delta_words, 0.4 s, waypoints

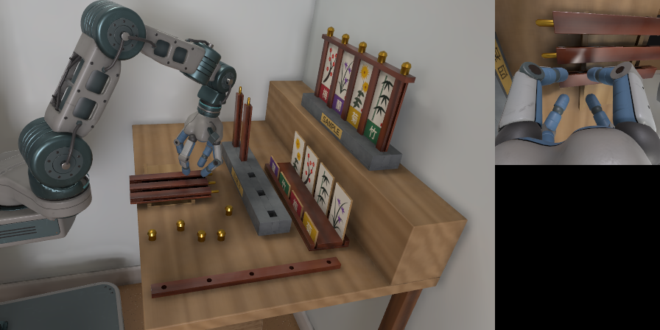R -99 546 909, -20 98 -7, -87 -14 47, 50, tips 0 -34 157, 35 0 157, 0 35 157, -35 0 157. Base. Camera 595, 5 50 86, 100 -9 0

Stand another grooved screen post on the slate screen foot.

R left 3 down 2 away 3 ccw 4 open 1i500500500m500500500r500500500 B500500500
